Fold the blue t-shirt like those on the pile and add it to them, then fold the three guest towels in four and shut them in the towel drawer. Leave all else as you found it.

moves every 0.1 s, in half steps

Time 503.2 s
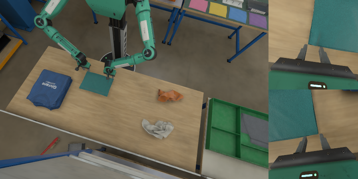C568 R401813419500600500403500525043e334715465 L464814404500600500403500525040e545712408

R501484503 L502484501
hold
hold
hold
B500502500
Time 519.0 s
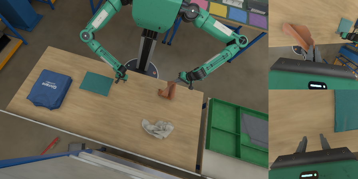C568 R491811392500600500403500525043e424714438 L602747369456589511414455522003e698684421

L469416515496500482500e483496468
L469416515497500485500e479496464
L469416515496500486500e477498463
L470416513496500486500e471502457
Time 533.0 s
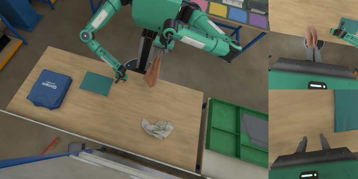C568 R491811392500600500403500525043e424714438 L554685383500600500403500525003e645649375

hold
hold
hold
hold
R502490501497496496500 L501498503500506500500
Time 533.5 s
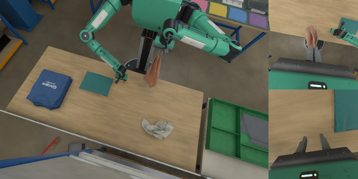C568 R491811392500600500403500525043e424714438 L554685383500600500403500525003e645649375

R504478502495490493500 L501498503500510500500
R506468501493484487500 L501498503500514500500
R509462500491480484500 L500498504500518500500
R508458502489478483500 L500498504498522499500
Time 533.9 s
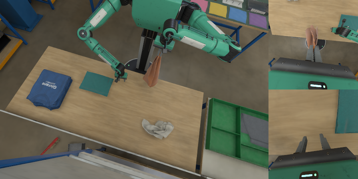C568 R492805392509599495402509514043e419711441 L555685383500600500406499535003e645650375

R510454503490476481500 L501498503498524499500e501490503
R511454501490474481500 L501498503500522500500e508480507
R512454499488474480500 L503498504500522500500
R512456499488476480500 L503498504500524500500
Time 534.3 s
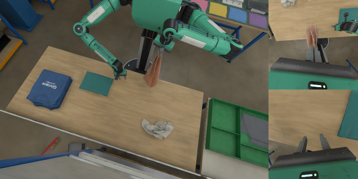C568 R495795392525596490403524494043e412706447 L555685383500600500414500551003e646647376

R512456502488476480500 L501500503500524500500
R512456502488476480500 L502498501500524500500e498502499
R512458502490476481500 L501498503500524500500
R513458500490476481500 L501498503500522500500
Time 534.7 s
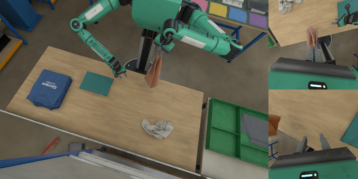C568 R497786392540591488411537474043e408702451 L555685383500600500425500566003e646648375

R513458500488476480500e487484511 L501498503500522500500
R513460500488474480500 L501498503500524500500
R512460502488474480500 L503498504500524500500
R514462503490476481500 L504498502498524499500
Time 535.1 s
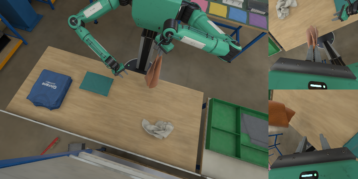C568 R500777391556582490424546454043e405699454 L555685383500600500437499578003e645649375

R515462501488476480500 L501498503498522499500
R515462501485478481500 L501498503500522500500
R514464503483480482500 L501498503500522500500
R516464504478484481500 L503498504500520500500e504494502
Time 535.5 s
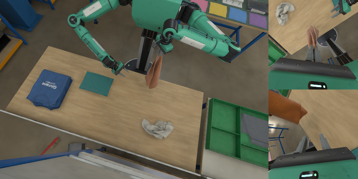C568 R503769392568573493440550438043e404701458 L555685383500600500452500587003e645650375

R515464501476488482500 L503498504500518500500e504486505
R517466502474488481500 L501498503500518500500e503486504
R517466502475488479500 L501498503500518500500
R517466502476488480500 L502498501500518500500e502496501
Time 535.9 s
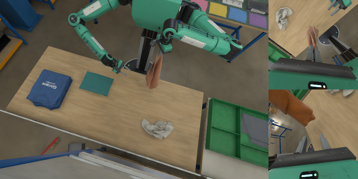C568 R506762392579560487454545424043e403704464 L555685383500600500464500593003e646648375

R517466502474490481500 L502500501500518500500
R519466503474490481500 L501498503500518500500
R519468506474488481500e508526515 L503498504500518500500
R520468504474488481500 L503498504500518500500
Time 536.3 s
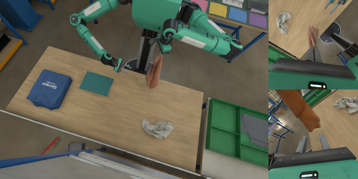C568 R509756392587547484465536414043e403709469 L555685383500600501476499597003e646648375

R520468504475488479500 L501498503498518499500
R520470504476488480500 L501498503498518499500
R519470503476488482500 L501498503500518500500
R519472503474488481500 L504498502500518500500
